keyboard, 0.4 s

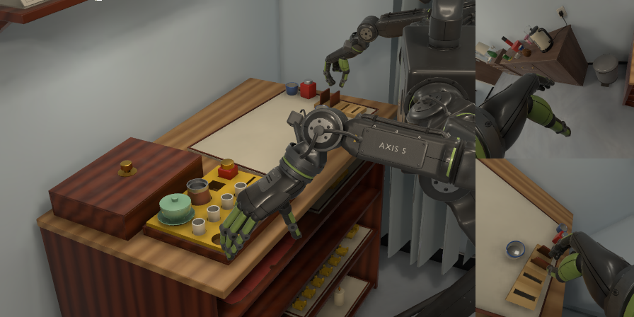R 278 849 2011, 0 100 0, -78 0 62, 19, tips 15 30 124, 23 64 126, 7 64 126, -10 40 66, -21 39 60. L 3 651 894, 0 100 0, 98 0 21, 96, tips 15 12 123, 21 -106 124, 4 -106 125, -13 -107 122, -28 -104 102. Base. Camera 1750, -3 49 87, 100 6 0

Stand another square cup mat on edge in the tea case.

R> f3 w1
